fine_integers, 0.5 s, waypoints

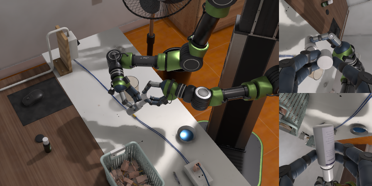R 310 -480 204, 47 72 -51, -87 26 -43, 26, tips 0 -21 144, 12 22 146, -12 22 146. L 306 -434 288, -2 -81 -59, -24 -57 79, 17, tips 0 18 144, 12 -17 146, -12 -14 146. Camera 1376 -243 1593, -63 -13 -77, -24 97 3
31043,-48029,20376,-14545,15423,2850,2584,0,-2127,14394,1151,2174,14600,-1152,2159,14644,30590,-43351,28773,21827,-2818,1104,1664,0,1831,14446,1151,-1693,14592,-1152,-1394,14573

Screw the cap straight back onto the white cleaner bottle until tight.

31088,-49835,22382,-13916,15728,3064,1096,0,535,13126,1151,45,13788,-1151,-250,13651,30598,-43333,28777,21823,-2813,1101,159,0,184,13813,1151,256,13723,-1152,-294,14173
